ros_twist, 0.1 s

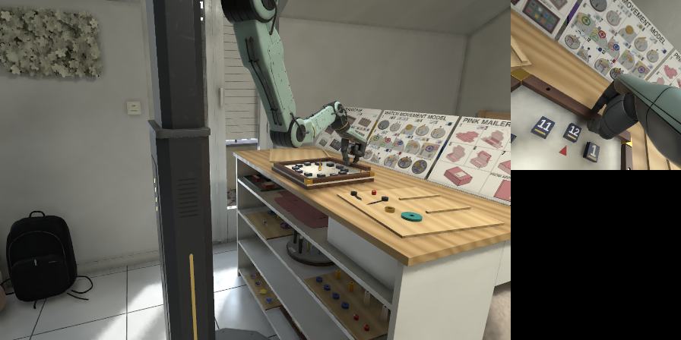R 678 280 58, 2 -1 -100, 100 -5 2, 6, tips 19 38 148, 21 73 149, 8 54 76, -14 52 67. Base. Camera -231 -804 371, 37 90 -25, 93 -38 0

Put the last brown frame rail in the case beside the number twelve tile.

twist: {linear: {x: -0.001, y: 0.000, z: -0.015}, angular: {x: 0.03, y: -0.03, z: 0.00}}
gripper: {position: 0.000}
thumb: {thumb_x: 0.000, thumb_y: 0.000, thumb_z: 0.000}
index: {index_x: 0.000, index_y: 0.000, index_z: 0.000}
middle: {middle_x: 0.000, middle_y: 0.000, middle_z: 0.000}
ring: {ring_x: 0.000, ring_y: 0.000, ring_z: 0.000}
cmd_vel: {linear: {x: 0.000, y: 0.000}, angular: {z: 0.00}}
